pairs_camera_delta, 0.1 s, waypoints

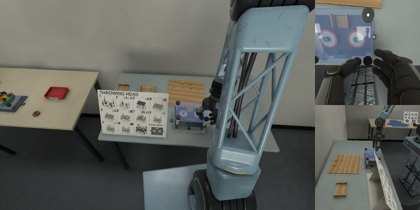R 296 75 883, 0 62 78, 99 9 -7, 34, tips 0 -30 176, 30 27 178, 0 27 178, -30 27 178. Base. Camera 1714, 0 -62 -79

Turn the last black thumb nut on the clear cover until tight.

position x=+0 y=+0 z=+0 rotation rx=+0.2 ry=-23.8 rz=-30.2 grip=+1 thumb thumb_x=+0 thumb_y=-1 thumb_z=+0 index index_x=+0 index_y=+0 index_z=+0 middle middle_x=+0 middle_y=+0 middle_z=+0 ring ring_x=+0 ring_y=+0 ring_z=+0
